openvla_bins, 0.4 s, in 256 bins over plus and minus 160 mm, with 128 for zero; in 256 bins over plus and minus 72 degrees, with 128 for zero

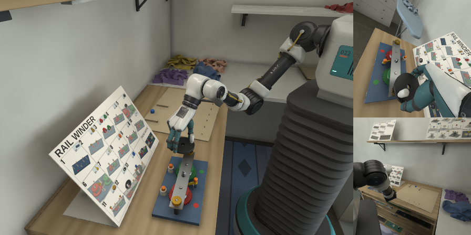R 20 94 834, -1 84 54, -67 40 -63, 79, tips 15 0 125, 24 95 126, 6 93 125, -10 43 56, -22 42 51. Base. Camera 642, 0 -84 -54

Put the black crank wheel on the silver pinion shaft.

130 152 90 128 152 143 171 128 128 128 128 128 128 128 128 128 128 128 128 128 128 128 128 128 128
